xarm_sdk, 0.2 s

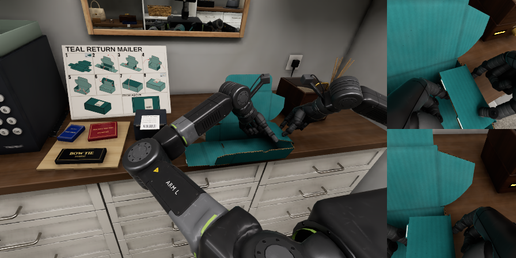R 480 -114 82, -2 51 -86, 85 -45 -28, 41, tips 18 12 122, 15 92 127, 6 44 70, -10 41 61, -22 40 55. L 458 -41 84, -51 -61 -61, -85 25 46, 65, tips 15 7 124, 17 -102 125, 6 -44 74, -10 -41 66, -22 -39 59. Base. Camera -15 356 485, 79 -21 -58, -22 -97 6
right.set_servo_cartesian([479.5, -113.8, 82.1, -161.9, -25.3, 54.4])
right.set_gripper_position(362)
right.move_thumb(17.6, 11.7, 122.4)
right.move_index(14.5, 91.6, 126.5)
right.move_middle(6.5, 43.6, 69.6)
right.move_ring(-9.6, 40.6, 61.5)
right.move_little(-21.8, 40.3, 55.4)
left.set_servo_cartesian([458.3, -41.3, 83.9, 143.1, -40.1, -80.5])
left.set_gripper_position(577)
left.move_thumb(14.9, 7.4, 124.4)
left.move_index(16.9, -101.8, 125.1)
left.move_middle(6.2, -43.7, 74.0)
left.move_ring(-9.8, -40.6, 66.1)
left.move_little(-21.6, -39.4, 59.3)
base.move(0.0, 0.0, 0.0)

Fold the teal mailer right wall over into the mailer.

right.set_servo_cartesian([477.8, -120.9, 81.4, -161.6, -25.5, 63.7])
right.set_gripper_position(355)
right.move_thumb(15.6, 11.2, 123.9)
right.move_index(15.6, 88.1, 126.6)
right.move_middle(6.5, 43.6, 68.6)
right.move_ring(-9.6, 40.5, 61.5)
right.move_little(-21.5, 40.3, 55.4)
left.set_servo_cartesian([458.2, -41.0, 83.9, 143.2, -40.0, -80.6])
left.set_gripper_position(576)
left.move_thumb(15.0, 7.4, 124.5)
left.move_index(14.8, -100.7, 125.0)
left.move_ring(-9.8, -40.6, 65.3)
left.move_little(-21.4, -39.4, 59.4)
base.move(0.1, 0.0, 0.0)
